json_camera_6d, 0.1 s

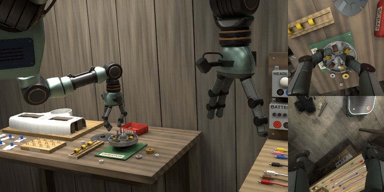R 185 47 695, 7 98 21, -39 -16 91, 126, tips 0 -75 146, 12 74 147, -12 74 147. L -122 124 1483, 3 97 22, 77 -17 62, 32, tips 0 20 145, 12 -18 147, -12 -41 146. Base. Camera 1323, -7 -98 -21
{"right": {"position": [0.185, 0.047, 0.695], "rotation": [-0.919, 0.142, -0.368, -0.389, -0.165, 0.906], "gripper": 0.126, "thumb": [0.000, -0.075, 0.146], "index": [0.012, 0.074, 0.147], "middle": [-0.012, 0.074, 0.147]}, "left": {"position": [-0.122, 0.124, 1.483], "rotation": [-0.642, -0.149, 0.752, 0.766, -0.169, 0.621], "gripper": 0.032, "thumb": [0.000, 0.020, 0.145], "index": [0.012, -0.018, 0.147], "middle": [-0.012, -0.041, 0.146]}, "base": [0.000, 0.000, 0.000]}

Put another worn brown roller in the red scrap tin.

{"right": {"position": [0.185, 0.047, 0.695], "rotation": [-0.919, 0.143, -0.368, -0.389, -0.164, 0.907], "gripper": 0.126, "thumb": [0.000, -0.075, 0.146], "index": [0.012, 0.074, 0.147], "middle": [-0.012, 0.074, 0.147]}, "left": {"position": [-0.126, 0.136, 1.489], "rotation": [-0.584, -0.169, 0.794, 0.812, -0.154, 0.564], "gripper": 0.032, "thumb": [0.000, 0.019, 0.145], "index": [0.012, -0.018, 0.147], "middle": [-0.012, -0.041, 0.146]}, "base": [0.000, 0.000, 0.000]}
